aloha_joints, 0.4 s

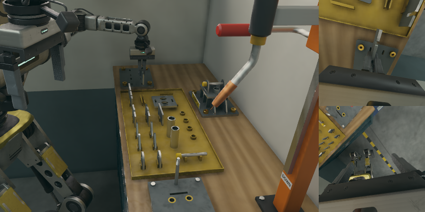R joints -11 139 39 97 142 -99 34, 350 -257 396, 0 0 -100, 0 -100 0, 110. L joints 105 107 -107 99 86 -88 -73, 268 566 71, 0 -1 -100, -91 -41 0, 6. Torso joints 342. Base. Camera 683 -681 653, -22 84 -50, 96 27 4
[1.830, 1.870, -1.870, 1.727, 1.503, -1.531, -1.275, 0.05, -0.191, 2.434, 0.682, 1.697, 2.471, -1.729, 0.600, 1.00, 0.342, 0.000, 0.000, 0.000]

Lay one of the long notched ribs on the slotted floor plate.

[1.856, 1.883, -1.864, 1.463, 1.494, -1.539, -1.557, 0.00, -0.191, 2.433, 0.681, 1.699, 2.469, -1.728, 0.600, 1.00, 0.343, 0.000, 0.000, 0.000]
